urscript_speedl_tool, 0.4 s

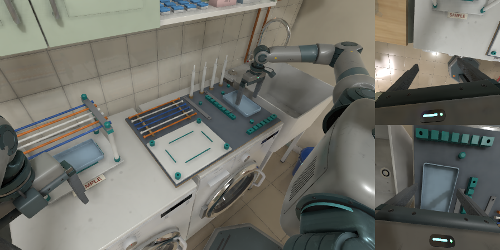R 378 669 915, 0 100 -1, -82 0 -57, 128. L -252 471 163, 0 100 0, 58 0 82, 128. Base. Camera 736, 5 70 71, 100 -7 0

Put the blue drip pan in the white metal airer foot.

speedl(in_tool([-0.001, 0.000, 0.008, 0.00, 0.00, 0.00]), a=5) # right
rq_move(0) # right
speedl(in_tool([0.000, 0.000, 0.000, 0.00, 0.00, 0.00]), a=5) # left
rq_move(0) # left
set_base([0.000, 0.000, 0.000])
